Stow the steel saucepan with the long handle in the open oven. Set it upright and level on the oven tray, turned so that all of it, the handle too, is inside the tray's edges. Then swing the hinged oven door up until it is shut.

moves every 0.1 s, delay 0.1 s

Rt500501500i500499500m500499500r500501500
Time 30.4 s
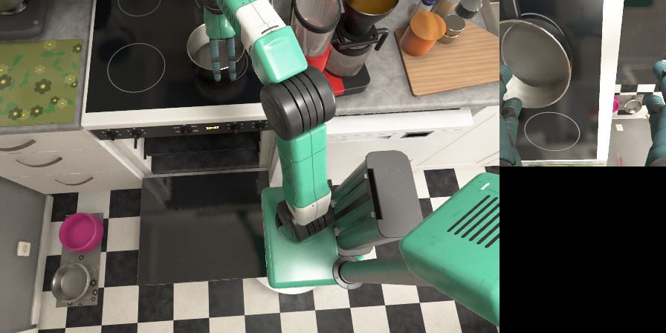C572 R488674385500600500507500400126t518426647i518574647m482574647r482426647e524623319

R498500499502503503500t500512500i500488500m500488500r500512500
R496500499504507507500
R493500497506512512500t500511499i500489499m500489499r500511499
R491500497508516516500t500507499i500490499m500490499r500510499
R489501497509519518500t500506500i500489500m500489500r500511500
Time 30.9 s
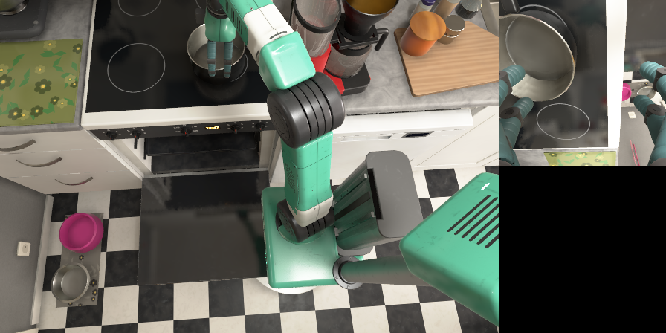C572 R485674384489599506495506400105t518439647i518560647m482560647r482440647e527621315

R489500496509521520500t500505500i500488500m500488500r500512500
R489501496507522521500t500506500i500488500m500488500r500512500
R490500496506522521500t500507500i500488500m500488500r500512500
R490500497505523522500t500508500i500488500m500488500r500512500
R489500497504522522500t500509500i500488500m500488500r500512500
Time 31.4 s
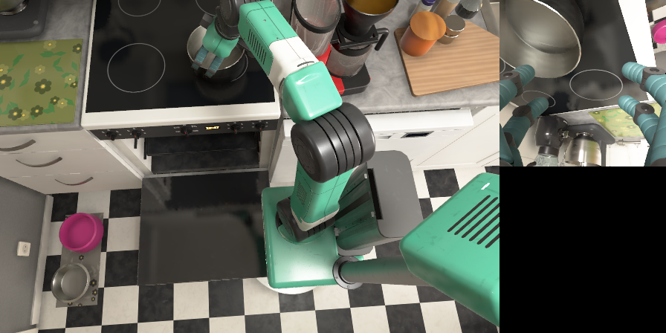C572 R479674383463589528457510411078t518449646i518543647m482543647r482457647e535618299

R489501496503522522500t500509500i500495500m500495500r500505500
R490500496502522522500t500509500i500495500m500495500r500505500
R491500496501521522500t500511500i500496500m500496500r500504500
R491499497501521523500t500503500i500494499m500494499r500506499
R491500497500521523500t500512498i500479495m500479495r500521495
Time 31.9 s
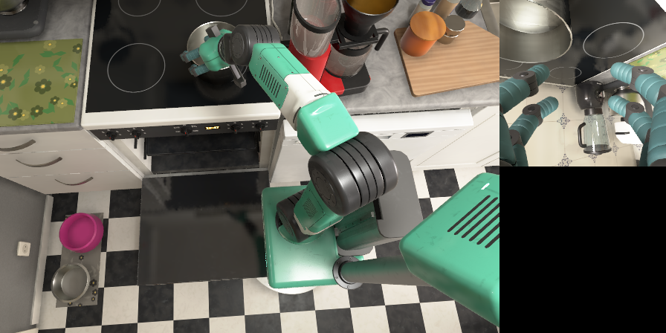C572 R473674382447568551424488436052t518464647i518532646m482532646r482468646e543617285

R491499496500521523500t500503499i500495499m500495499r500505499
R492499496499520523500t500514497i500485496m500485496r500515496
R492498497499520523500t500499501i500510502m500510502r500490502
R493498497498520523500i500510502m500510502r500490502
R494497496498520524500i500512503m500512503r500488503
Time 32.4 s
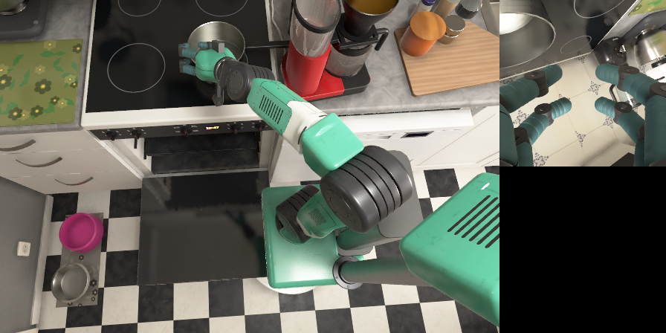C572 R469673381445547570418455465039t518471646i518526645m482526645r482474645e547618281

R495496496498520524500
R496495496498520523500
R498495497498521522500
R500494497499521522500
R503493497499522522500
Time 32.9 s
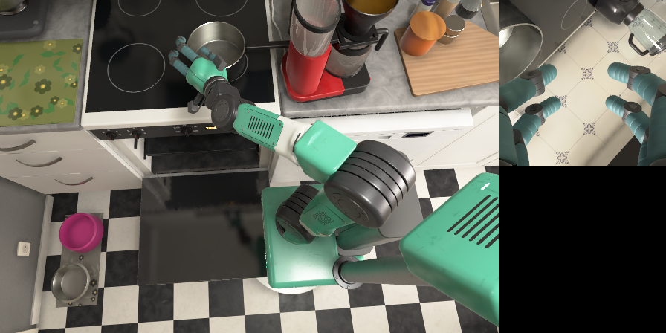C572 R468670380456531585432427492047t518469646i518531647m482531647r482469647e548618283

R506491497499523522500
R509490497498523520500
R511488498498524519500
R516486498497525519500
R519486498496525518500
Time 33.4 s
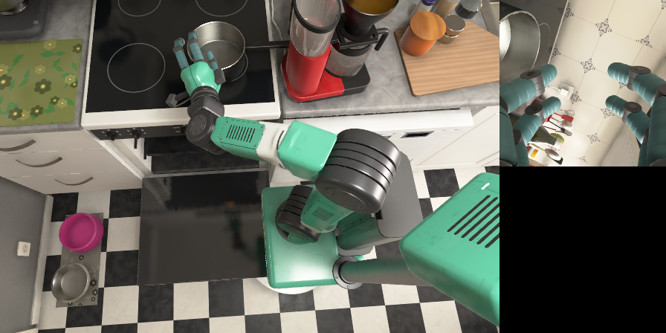C572 R474665379487522597467407517047t518469646i518531647m482531647r482469647e543617288

R524484499494524518500
R526483500493523517500
R526485500493520515500
R521488500494515511500
R514492500496509507500
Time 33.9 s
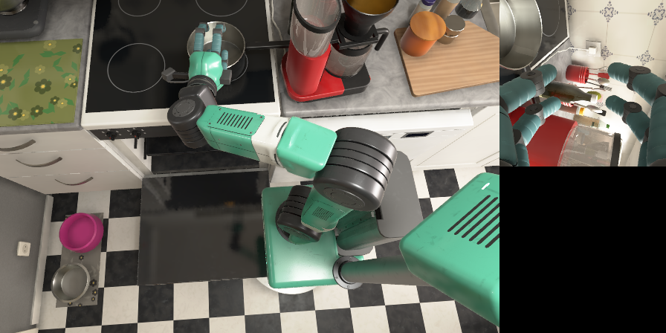C572 R486658378514533594502405533047t518469646i518531647m482531647r482469647e543617288

hold
R501500500500501501500
hold
hold
hold
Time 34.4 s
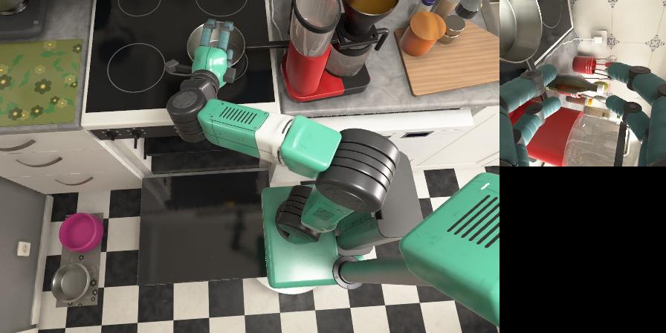C572 R488657378516534593506406534047t518469646i518531647m482531647r482469647e544617288

R500504500e500504500
R500510500e501511500
R500518500e501519500
R500524500e500523500
R500529500e499524500
R500529500e499523501
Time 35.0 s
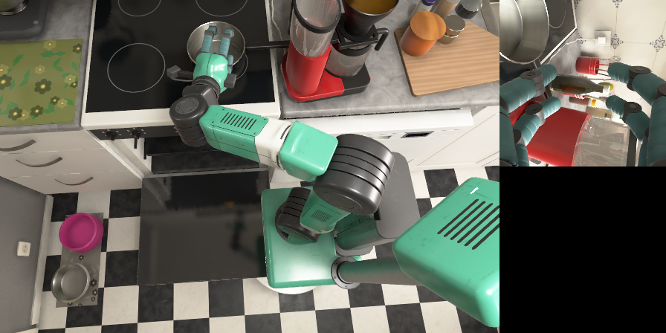C572 R488665378516534593506406534047t518469646i518531647m482531647r482469647e544626288

R500526500e499523500
R500522500e500523500
R500521500e501523500
R500521500e501523500
R500523500e500523500
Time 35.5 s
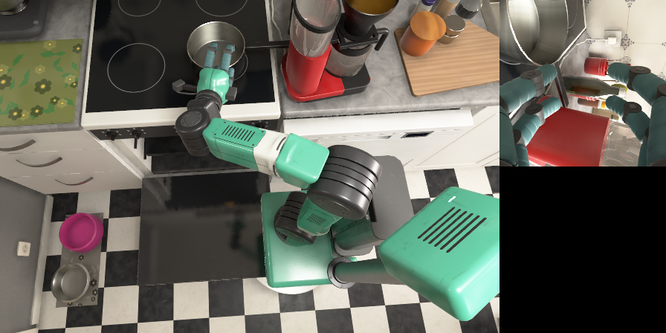C572 R488676378516534593506406534047t518469646i518531647m482531647r482469647e543635288

R500523500e500523500
R500523500e500523500
R500523500e500523500
R500520500e501523500
R500514500e502521499
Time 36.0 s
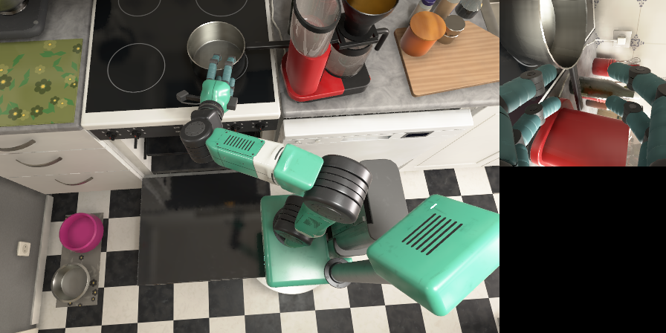C572 R488689378516534593506406534047t518469646i518531647m482531647r482469647e544648288

R500507500e502513499
hold
hold
R508503508502497500500t500504500i500495500m500495500r500505500
R518506517504494500500
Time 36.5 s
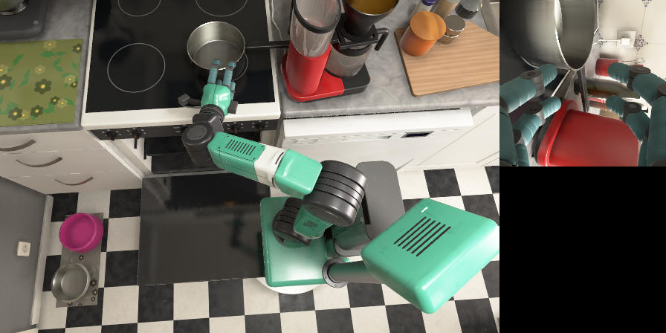C572 R488691378516534593506406534047t518469646i518531647m482531647r482469647e545652287

R530508526506490500500t500504500i500495500m500495500r500505500
R533510530507488500500i500499500m500499500r500501500
R534512531507488500500t500507498i500489497m500489497r500510497
R531513530506489499500t500503500i500498500m500498500r500502500
R526516530504492499500t500508498i500488497m500488497r500512497
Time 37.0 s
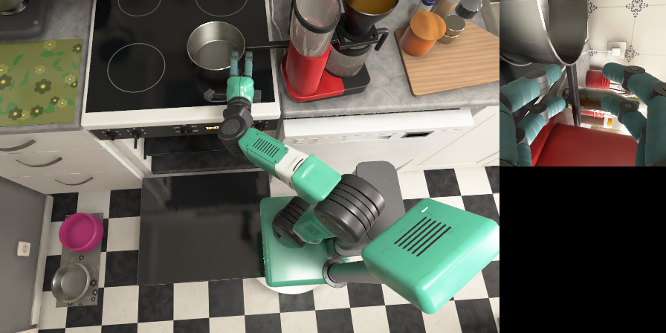C572 R502695391500524597501403524031t518476646i518523645m482523645r482477645e550653278

R520520531502495500500t500499501i500501501m500501501r500499501
R512521531501498500500t500498501i500503501m500503501r500497501
R507517531
R502512528
R499507525
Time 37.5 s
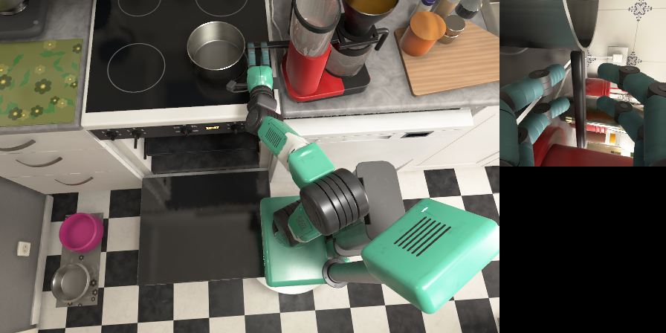C572 R509704406494521598499402521031t518476646i518523646m482523646r482476646e541652288

R499504517
R499501509
hold
hold
hold
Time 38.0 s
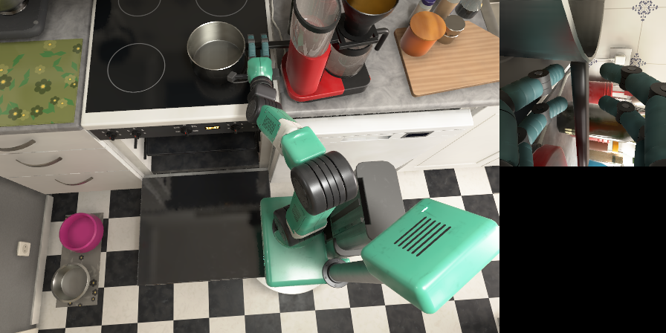C572 R509705412494521598499402521032t518476646i518524646m482524646r482476646e539652293

Rt500505500i500495500m500495500r500505500
hold
Rt500505500
Rt500505500i500495500m500495500r500505500
Rt500505500i500495500m500495500r500505500
Rt500505500
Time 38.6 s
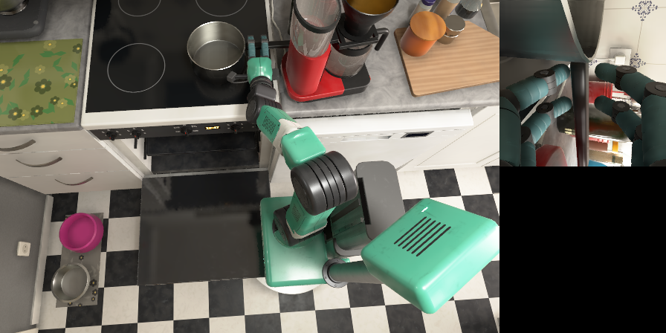C572 R509705412494521598499402521021t518482646i518519646m482519646r482481646e539652293

Rt500505500i500495500m500495500r500505500
Rt500499500i500495500m500495500r500505500
Rt500499500i500495500m500495500r500502500
Rt500502499i500499499m500499499
Rt500514495i500484493m500484493r500517493
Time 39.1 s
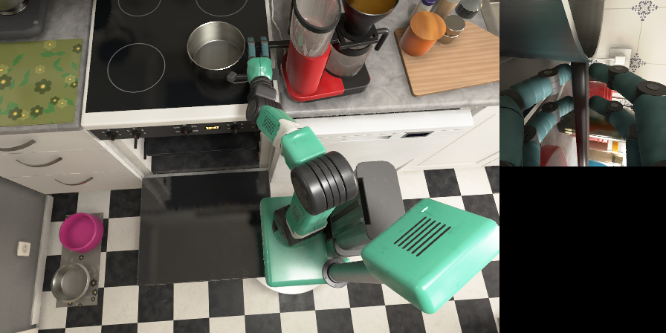C572 R509705412494521598499402521012t518485647i518513647m482513647r482485647e539652293

Rt500524489i500471483m500471483r500532483
Rt500529484i500463476m500463476r500539475
R501499500502499503500
R501497500503499505500i500465477m500465477r500537476
R501496500504499506500i500465478m500465478
R500494500504499507500i500466478r500536477
R500494500504499508500
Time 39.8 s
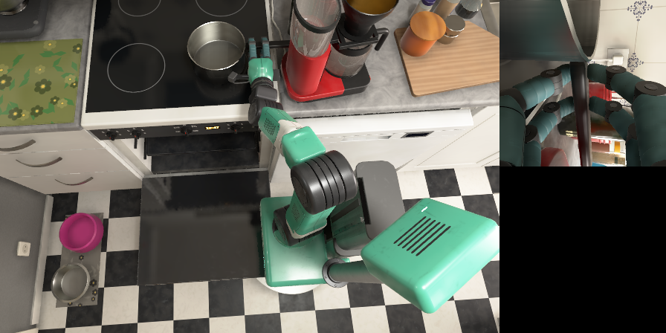C572 R509705412491517598503402517007t518486647i518509645m482511645r482488646e539652293

R500491499504499508500i500468479m500465478r500535478
R500483499503499506500i500470481
R500476499
R500472499501500504500
R500476499t501531483r500533479
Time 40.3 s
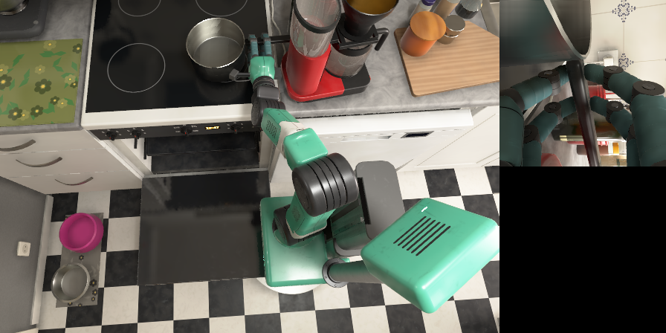C572 R509699412489511599510401512007t517484647i518507645m482512646r482489645e540652291

R500485499500500504500
hold
R500499500
hold
hold
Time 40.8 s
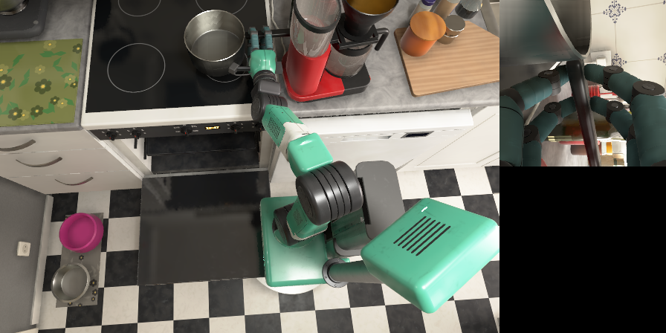C572 R509694412489511599512401512007t517484647i518507645m482513646r482489645e541652288

R493498499
R481498498500500503500
R466498497i499472482r499533480
R454499496
R450499489
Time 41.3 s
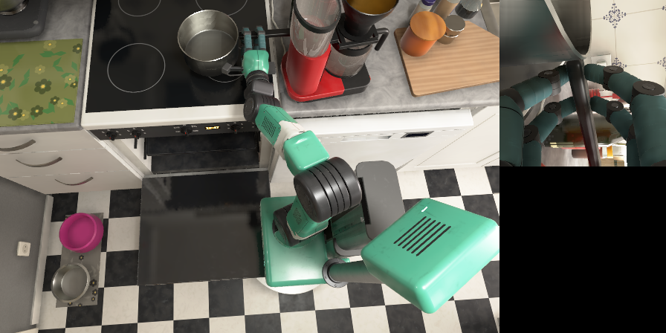C572 R503694412489511599512401512007t517484647i518507645m482513646r482489645e540652290

R450499479
R459498465
R469497453
R478497445
R482498442t502532482i499472482m499463477r499533480
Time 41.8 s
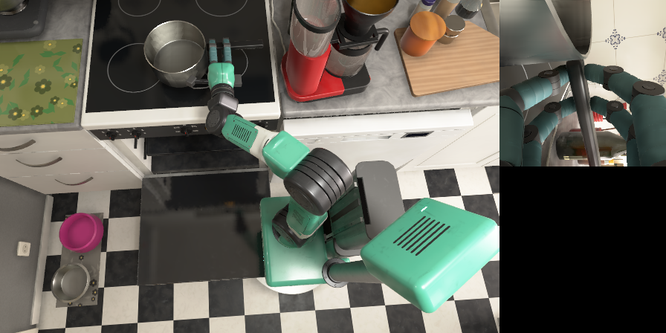C572 R481694400489511599512401512007t517484647i518507645m482513646r482489645e537652292

R484499442500500503500
R484499441
R484498442i499472483m499463478r499533481
R483498442i499472483m499463478r499533481
R484498442i499472483m499463478r499533481
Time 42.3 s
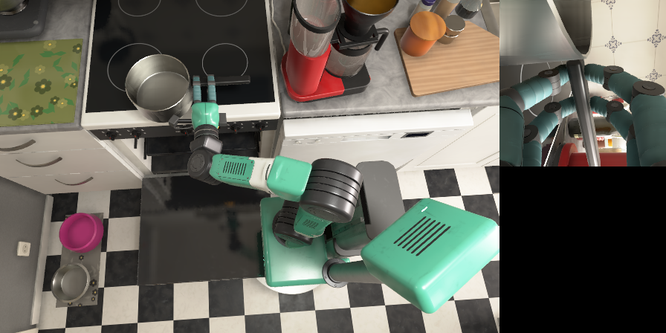C572 R472694371490511599513402512007t518484647i518508645m482513646r482489645e542652289

R484498443i499472483m499463477r499532480
R483500442
R482504443
R483514446500500504500
R485525453i499472483m499463477r499532481
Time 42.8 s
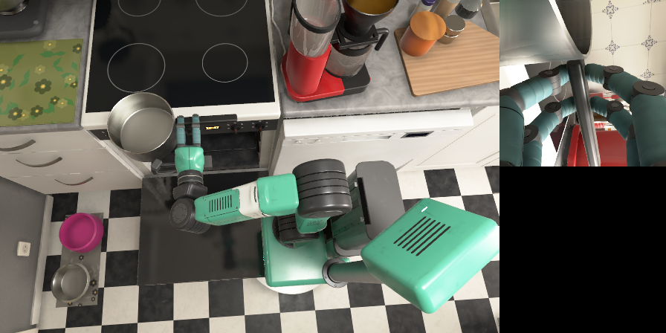C572 R463695339489511599512402512007t518484647i518508645m482513646r482489646e533652288

R488539464501501503500i499472483m499463477r499532481
R491549476i499472483m499463477r499532481
R494557487500502503500i499472483m499463477r499532481
R496559495i499472483m499463477r499532481
R497560499499502503500t501532481i499472483m499463477r499532480
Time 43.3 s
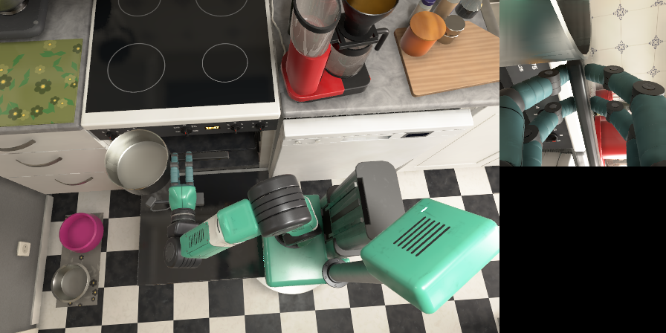C572 R458717326491510599514402511007t518484647i518508645m482513646r482489646e510657279

R499559501500502502500i499472483m499463477r499532481
R499559500i499472483m499463477r499532481
R499559500500501502500i499472483m499463477r499532481
R499558500499502503500i499472483m499463477r499532481
R499558500i499472483m499463477r499532481
